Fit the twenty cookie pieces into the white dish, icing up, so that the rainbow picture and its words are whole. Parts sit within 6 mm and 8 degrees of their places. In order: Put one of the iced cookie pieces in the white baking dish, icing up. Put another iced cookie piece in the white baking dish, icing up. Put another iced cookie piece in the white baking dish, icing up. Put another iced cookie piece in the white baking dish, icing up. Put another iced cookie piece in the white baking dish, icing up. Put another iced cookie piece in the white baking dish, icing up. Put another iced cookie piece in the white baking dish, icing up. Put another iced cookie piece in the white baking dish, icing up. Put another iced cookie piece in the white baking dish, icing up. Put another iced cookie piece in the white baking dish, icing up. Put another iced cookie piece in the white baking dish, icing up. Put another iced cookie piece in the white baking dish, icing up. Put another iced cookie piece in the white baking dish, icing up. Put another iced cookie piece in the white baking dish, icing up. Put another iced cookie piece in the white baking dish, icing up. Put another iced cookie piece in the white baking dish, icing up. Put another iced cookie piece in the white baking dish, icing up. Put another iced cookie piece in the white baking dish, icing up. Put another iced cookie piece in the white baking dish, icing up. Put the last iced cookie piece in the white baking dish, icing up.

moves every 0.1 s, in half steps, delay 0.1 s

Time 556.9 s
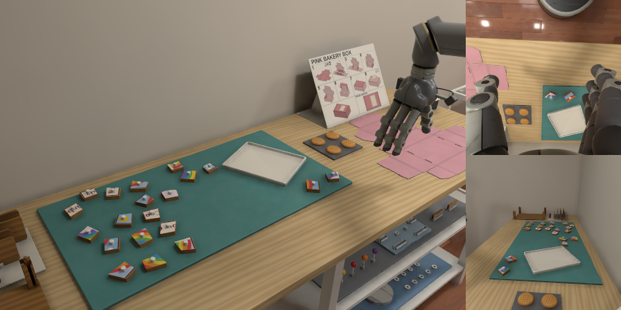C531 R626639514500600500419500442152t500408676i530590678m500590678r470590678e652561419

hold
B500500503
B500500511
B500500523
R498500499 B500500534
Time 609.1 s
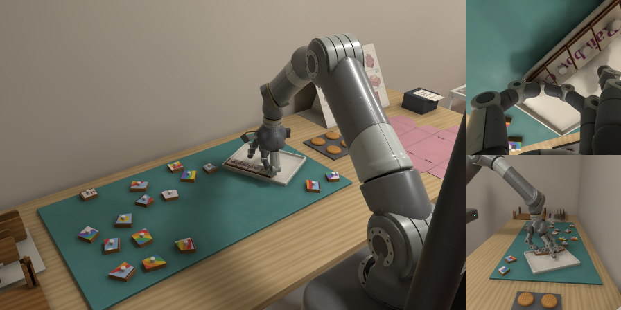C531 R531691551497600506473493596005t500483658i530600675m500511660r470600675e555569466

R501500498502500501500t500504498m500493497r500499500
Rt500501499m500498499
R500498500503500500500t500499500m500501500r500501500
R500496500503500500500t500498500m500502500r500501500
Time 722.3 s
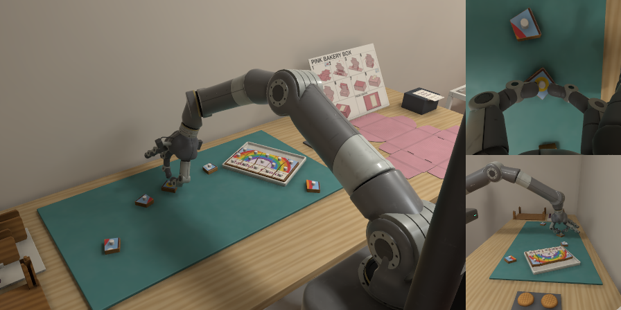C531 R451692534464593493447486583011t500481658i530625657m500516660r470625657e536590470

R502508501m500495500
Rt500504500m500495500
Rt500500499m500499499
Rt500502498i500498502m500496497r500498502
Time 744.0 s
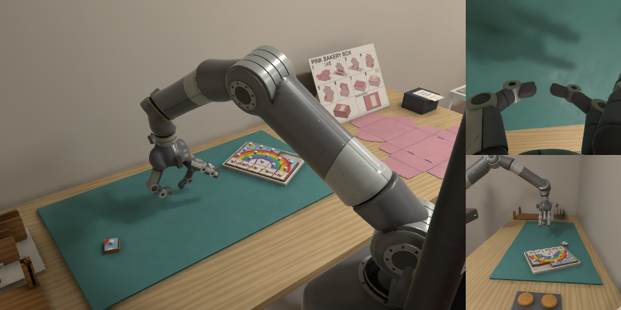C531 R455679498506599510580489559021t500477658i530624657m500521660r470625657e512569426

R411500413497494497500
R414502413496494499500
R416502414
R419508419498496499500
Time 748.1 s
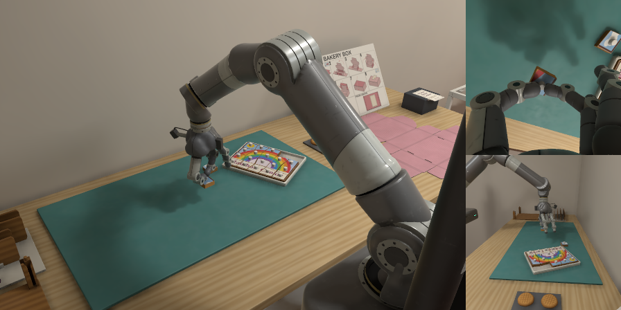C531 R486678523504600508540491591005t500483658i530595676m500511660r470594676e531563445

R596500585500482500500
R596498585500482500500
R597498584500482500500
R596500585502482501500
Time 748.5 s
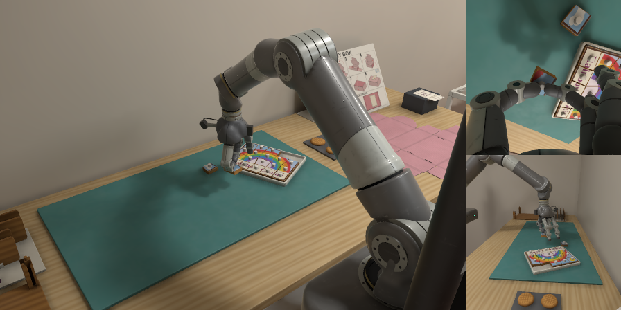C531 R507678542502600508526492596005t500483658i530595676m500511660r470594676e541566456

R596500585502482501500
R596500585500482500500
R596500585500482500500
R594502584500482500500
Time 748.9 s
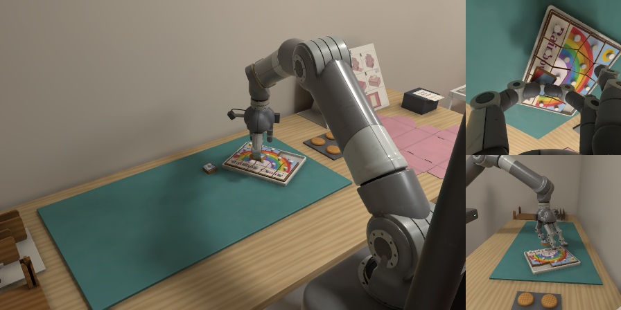C531 R528678561501600508512492599005t500483658i530595676m500511660r470594676e552574469

R589504577500484500500
R580512569501486498500
R556526551503490500500
R532538530502494501500
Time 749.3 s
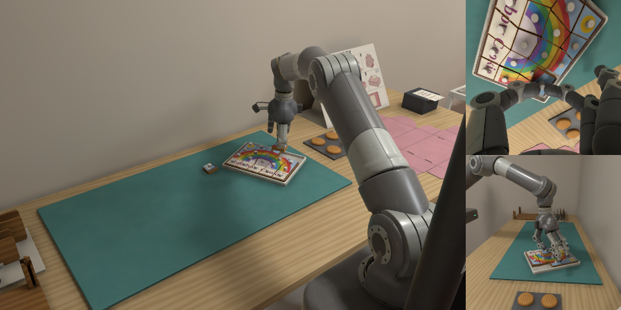C531 R547680578500600507500493600005t500483658i530595676m500511660r470594676e561588479

R514526512
R505508504
hold
hold
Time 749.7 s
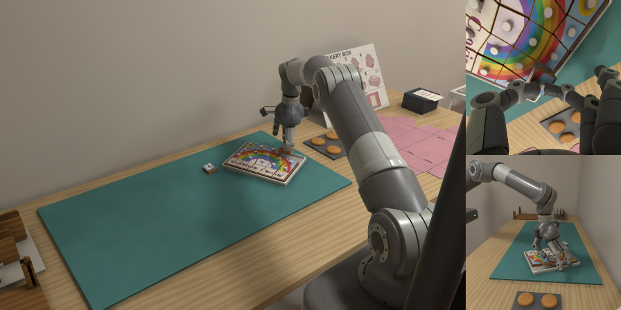C531 R550684581500600508498492600005t500483658i530595676m500511660r470594676e563591481

hold
R498500499500498500500
R498504499501500498500
R500512500506504500500
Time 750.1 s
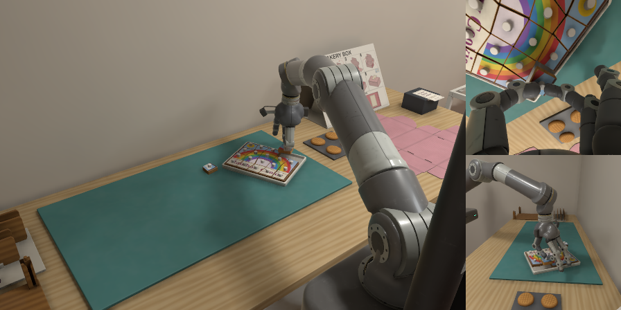C531 R549685581500600508498492600005t500483658i530595676m500511660r470594676e562590481

R500518500
R501518498503502500500
R500518500
R497516500
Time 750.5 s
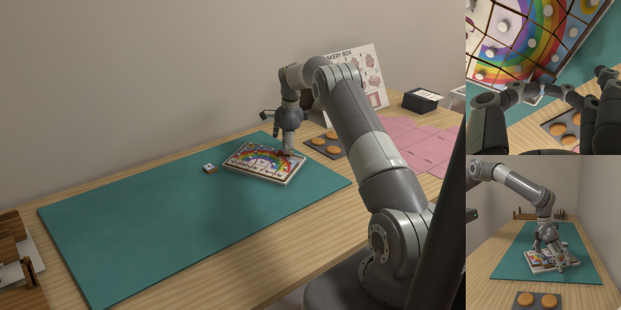C531 R550689581500599511500489599005t500483658i530595676m500511660r470594676e562590480

R496516502
R497514500
hold
R500502500
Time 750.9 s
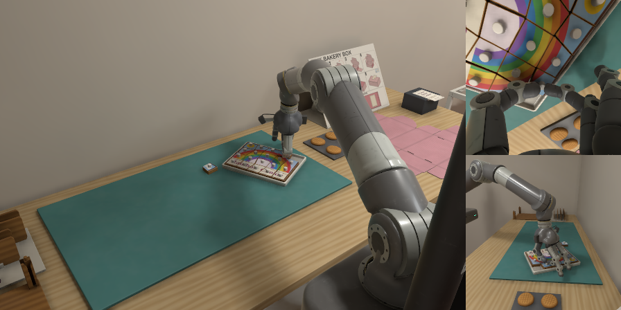C531 R549692581500599511500489599005t500483658i530595676m500511660r470594676e561591481

hold
hold
hold
R501500498502500501500t500503498m500496498
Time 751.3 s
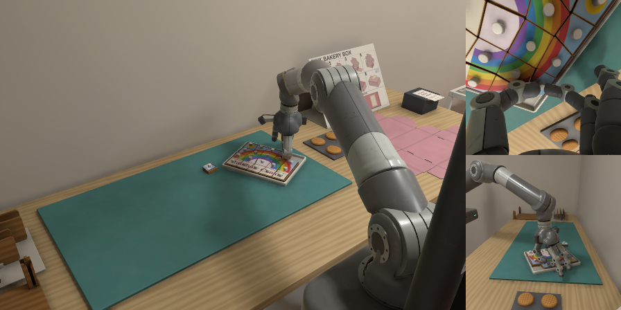C531 R549692581500599511500489599005t500483658i530595676m500511660r470594676e561591481

Rt500499500m500499500
R500500500503500500500t500498500m500502500
R499498502t500497500m500503500
R498490499500500500500t500496500m500505500
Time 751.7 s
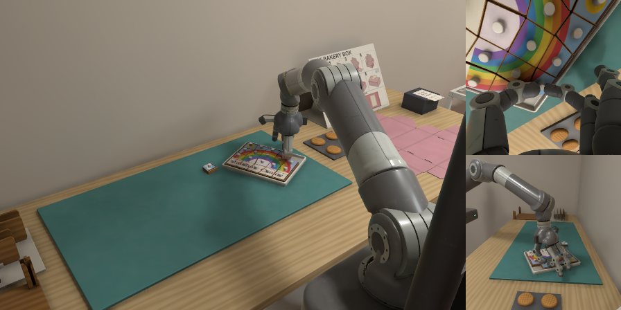C531 R549692581500599512500488599006t500482658i530595676m500512660r470594676e562590480

R498478499497500500500t500494500i500511494m500509500r500511495
R487466497497502500500t500496500i500517491r500520489
R470462492499504502500i500520488m500505500r500517490
R439468485499506502500i500516489r500516489
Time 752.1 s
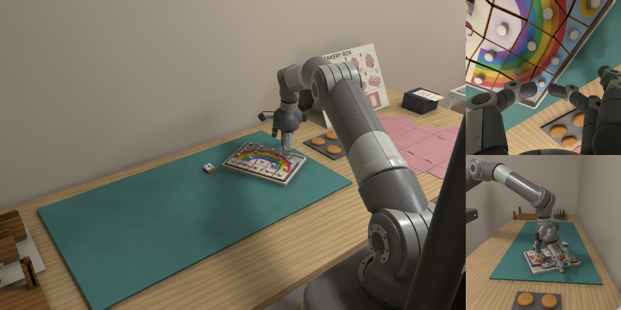C531 R547686580500599511501489599020t500477658i530607670m500520660r470608669e560588479

R413480475499510502500i500512490r500511492
R393490471500512503500i500509493r500508494
R386496467502512504500i500506495r500506495
R386500467502514504500r500504497
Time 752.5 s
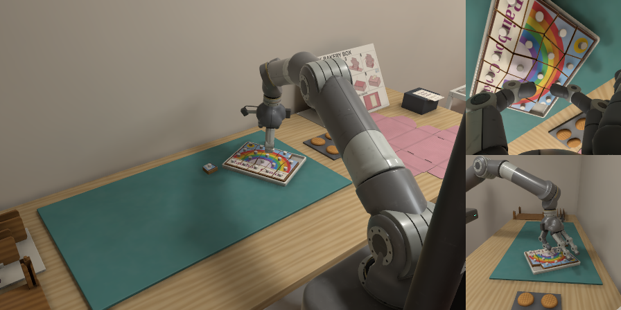C531 R527682574498599511509489599021t500476658i530623658m500521660r470621660e550585474

R384502469499514504500
R384502469499512504500i500503497r500502499
R387502469502512504500
R393504471502512504500
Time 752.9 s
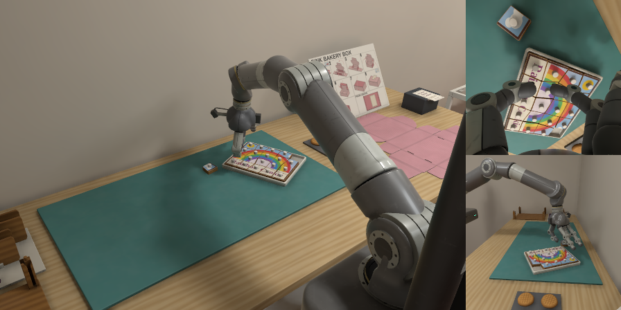C531 R501683567497599511520489597021t500476658i530622660m500521660r470625657e538588470

R404512473502512504500
R432530481500508503500
R459538489
R483528496502502501500
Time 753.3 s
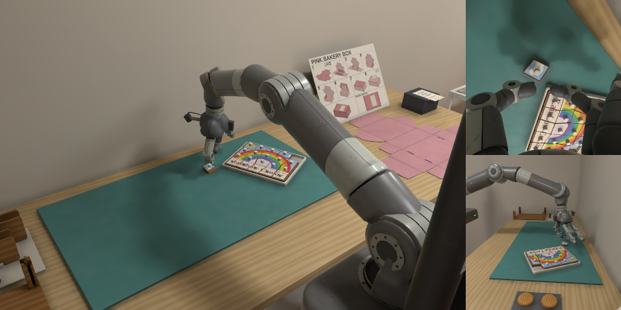C531 R483687561496599512527489596021t500476658i530622659m500521660r470624658e530595468

hold
hold
hold
hold
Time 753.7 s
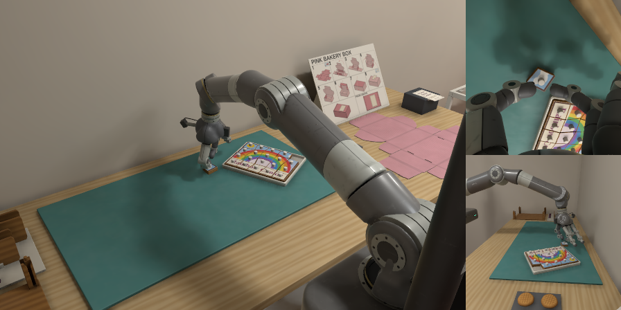C531 R482689561495599513528488595021t500476658i530622659m500521660r470624658e530594468

R500510500t500505500i500502498m500495500
R501518498
R501520498t500505500m500495500
R500512500t500504500i500503497m500495500
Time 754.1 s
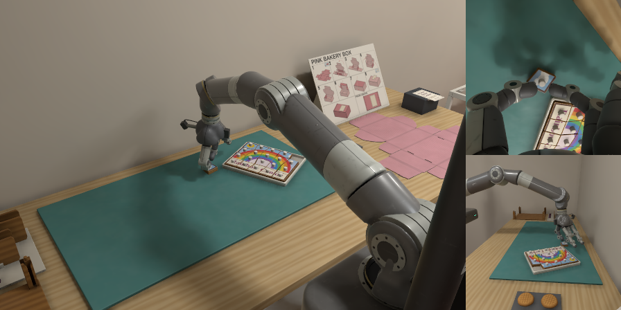C531 R482692561496599513528489595014t500480658i530621660m500517660r470624658e529595468

Rt500503500m500495500
Rt500504500m500495500
R500500500t500504500m500495500
Rt500504500m500495500
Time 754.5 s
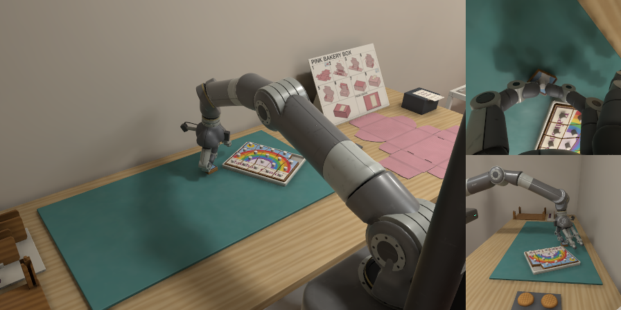C531 R482693561495599513528489595005t500483658i530621660m500512660r470624658e529596468

Rt500501498i500503497m500497498r500501499
R500500500t500502497i500501499m500494496r500498501
R500486500t500504496i500496503m500492494r500494505
R503468500i500493505r500491507
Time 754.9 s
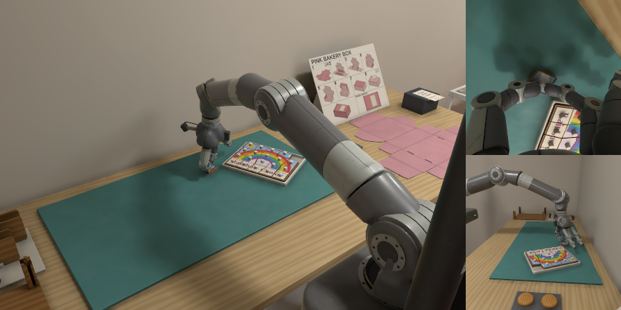C531 R482693561496599513528489595005t500483658i530620662m500511660r470621661e529595468

R514452502500498500500t500506497i500493505m500492495r500493506
R532448506497496500500i500496503m500492496r500495504
R559456511497494500500r500497502
R585470515500492500500i500501499
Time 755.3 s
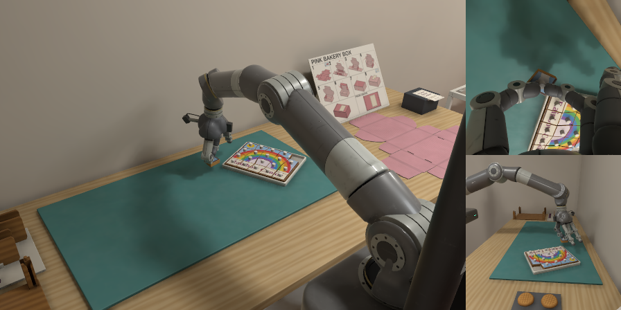C531 R486683562495599512526489596005t500483658i530607671m500511660r470610669e534588468

R602484517499490502500
R609494518497488500500r500498501
R612500520497488500500
R612500520497488500500r500497502
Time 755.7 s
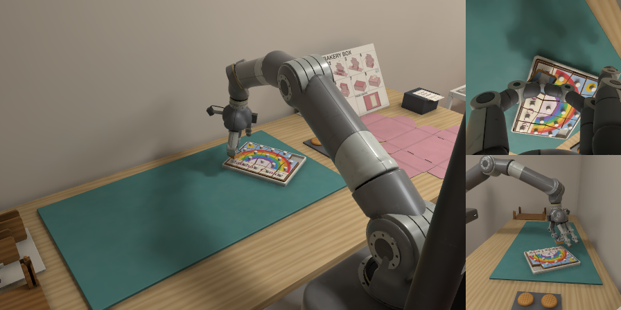C531 R509680566494599511518490598005t500483658i530604673m500511660r470608670e546580470

R612498520498488499500i500504497r500496502
R611500519498488499500e565492517
R611500519497488500500e566496515
R613500519497488500500r500497502
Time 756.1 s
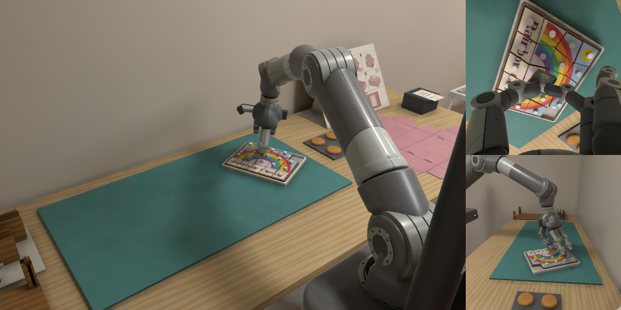C531 R534680571493599509508491599005t500483658i530602674m500511660r470603673e560578474

R603502518500490500500r500496502
R590508515500492500500
R566518509498494499500
R540526508498496499500m500491495r500498501
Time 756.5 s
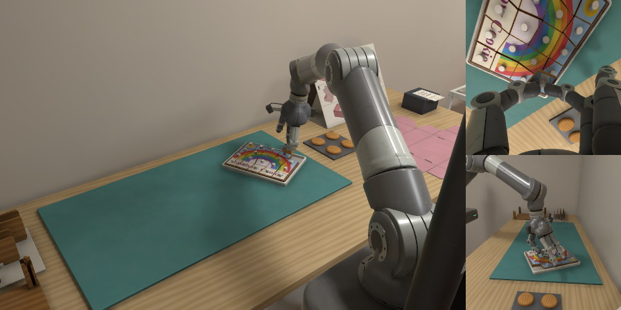C531 R556681575492599508501492600005t500483658i530602674m500511660r470599675e570580477

R517520504
hold
hold
hold
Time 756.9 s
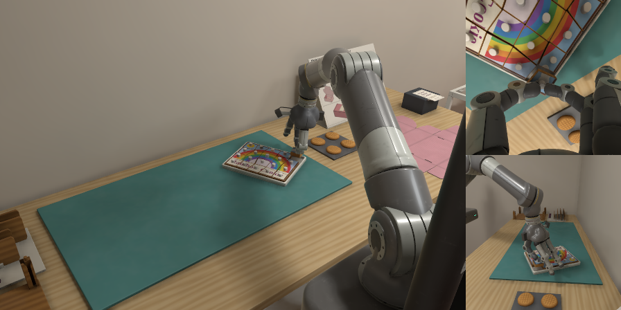C531 R559684576492599507499493600005t500483658i530602674m500511660r470598675e571582478

hold
hold
R500508497503498500500
R500516497
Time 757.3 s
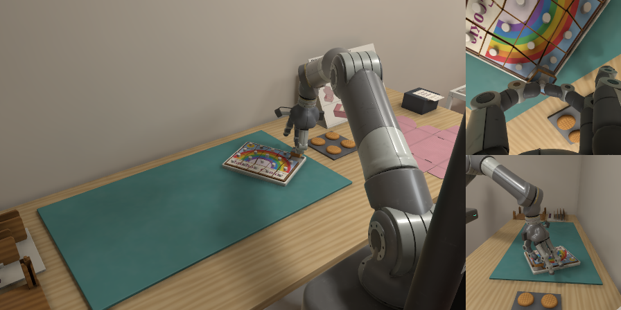C531 R559685575492599508499492600005t500483658i530602674m500511660r470598676e571581478

R498518499503500500500
R500518500
R498518499
R498516499500502500500
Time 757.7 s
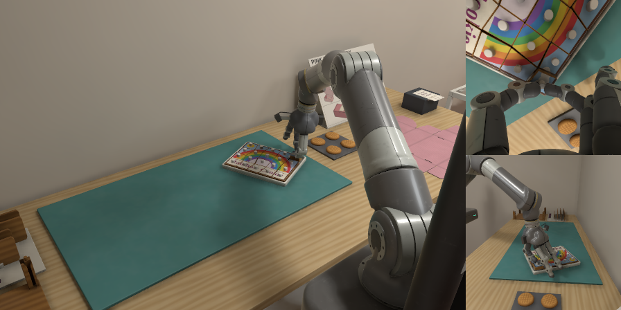C531 R559689575492599509499491600005t500483658i530602674m500511660r470598676e571582478

R498514499
R500510500
R500506500
hold
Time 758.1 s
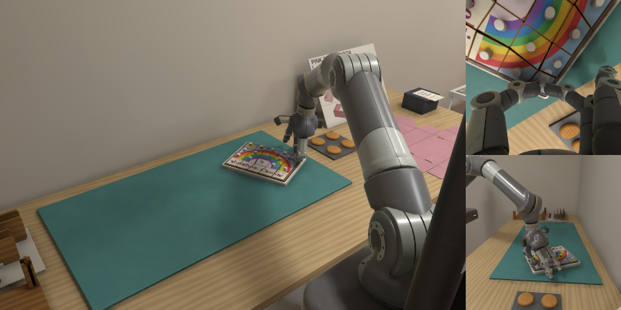C531 R559692575492599509500491600005t500483658i530602674m500511660r470598676e571583479

hold
Rt500503499i500503498m500495498
R500500500503500500500t500499500i500501500m500499500
Rt500498500m500502500
R498498499503500500500t500497500m500503500
R500490500500500500500t500496500i500502499m500506500r500502499
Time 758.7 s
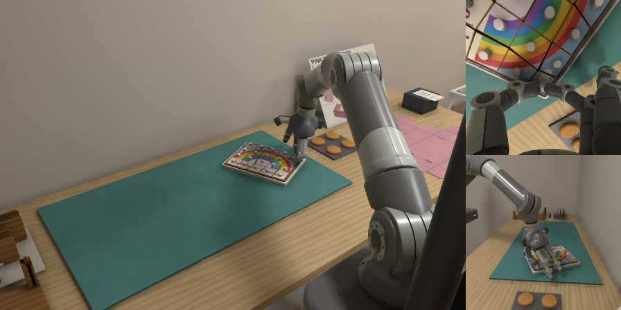C531 R559692575492599510500489599006t500482658i530602674m500512660r470598676e571582478

R500478500497500500500t500488501i500512492m500513500r500514492
R501460498497500500500t500482501i500515489m500520500r500516490
R502446494t500485499i500511492r500515490
R504444490i500514489m500511500r500513490
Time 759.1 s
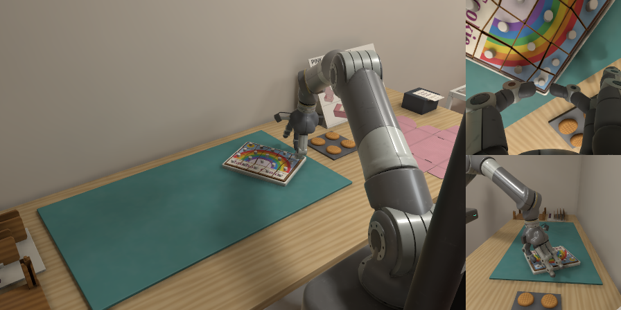C531 R559685575492599510500490600034t500470659i530610669m500527661r470610668e571579476

R506452484498500499500i500513490r500512491
R513444469i500509492
R521430452500500497500t500499501i500505496r500505496
R528420437500500497500i500505496
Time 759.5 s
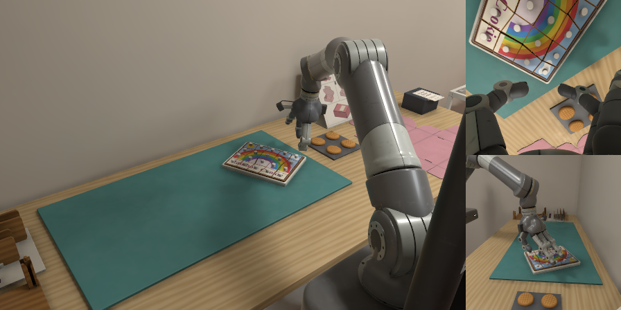C531 R561673570493599509500491600047t500464657i530620661m500534661r470624658e572567469

R528422431498500496500i500505496
R529430433
R528438431497500497500i500501499
R528450434497500497500i500501499
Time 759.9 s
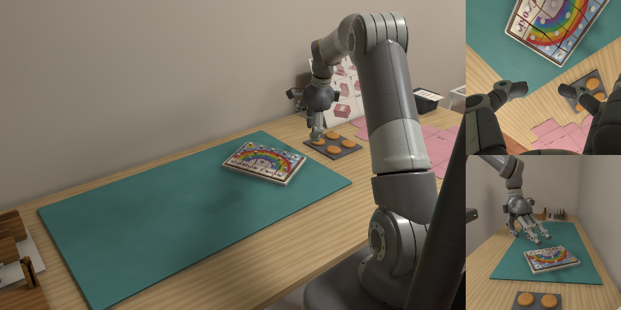C531 R568656555495599510500490599048t500463658i530624658m500534661r470625657e575552453

R524464444498500496500
R518480460
R511492475
R505498488
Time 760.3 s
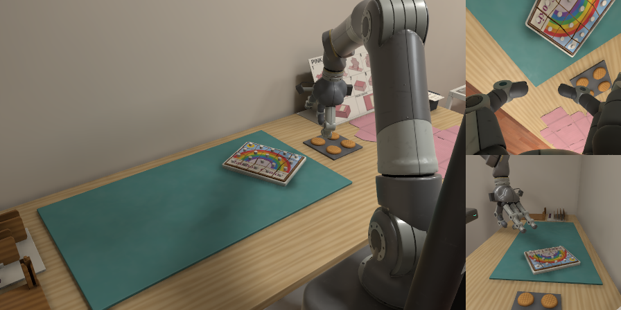C531 R573649544497599510499490599048t500463658i530623658m500534661r470625657e576545445

hold
hold
hold
hold
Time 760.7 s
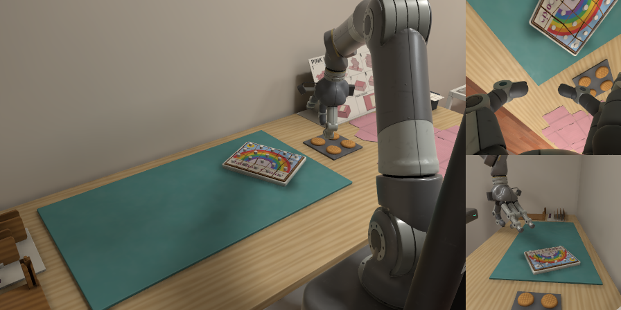C531 R573649543497600509499491600048t500463658i530623658m500534661r470625657e576545444

hold
hold
hold
hold
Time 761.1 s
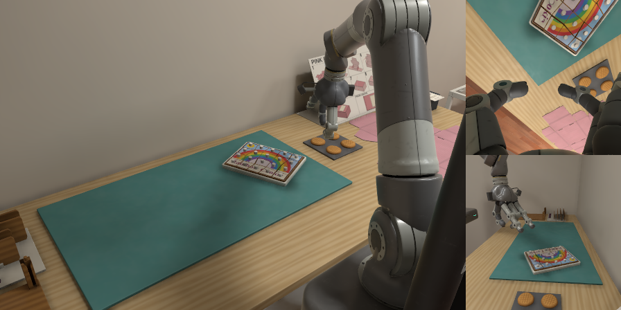C531 R573649543497600509499491600048t500463658i530623658m500534661r470625657e576545444

hold
hold
hold
hold
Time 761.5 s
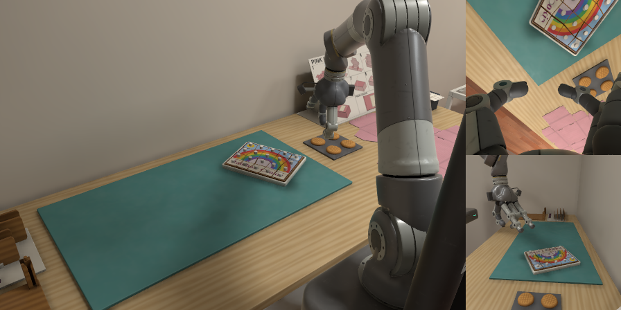C531 R573649543497600509499491600048t500463658i530623658m500534661r470625657e576545444

done
